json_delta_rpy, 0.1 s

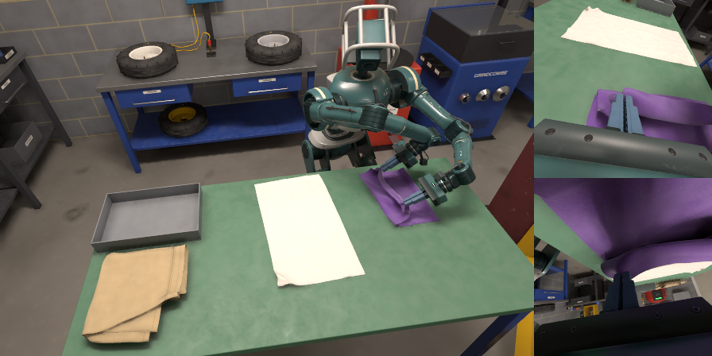R 327 -44 892, -19 -74 -65, 97 -25 -1, 2. L 519 -84 894, -21 -82 -53, -97 24 0, 3. Base. Camera 1113 -832 1823, -69 24 -69, 37 93 -5

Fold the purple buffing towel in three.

{"right": {"grip": 0.04}, "left": {"grip": 0.05}, "base": {"forward": 3.1, "left": 11.0, "turn_left": 0.0}}
